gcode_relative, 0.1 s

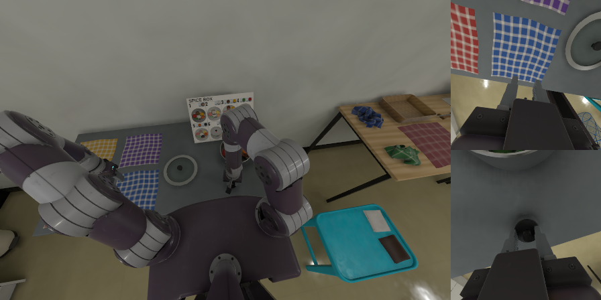R 292 -98 855, 1 0 -100, -24 -97 0, 36. L 347 444 1009, -1 0 -100, 0 -100 0, 33. Base. Head -10 58. Camera 10 -10 1674, 52 -9 -85, -17 -99 0

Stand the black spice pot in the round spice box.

G4 P0
